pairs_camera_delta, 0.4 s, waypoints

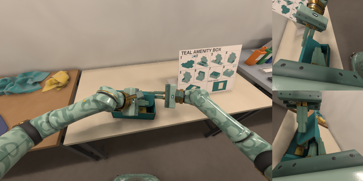R 74 20 526, -94 -5 35, 1 -99 -11, 6. L 45 60 489, 70 15 70, -4 99 -16, 0. Base. Head 0 49. Camera 1335, 0 -66 -75

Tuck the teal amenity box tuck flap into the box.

R: position x=+0 y=+31 z=+9 rotation rx=+17.7 ry=+0.0 rz=-0.8 grip=-6 | L: position x=-6 y=+32 z=+19 rotation rx=+0.2 ry=-0.1 rz=+0.5 | base forward=+0 left=+0 turn_left=+0.0
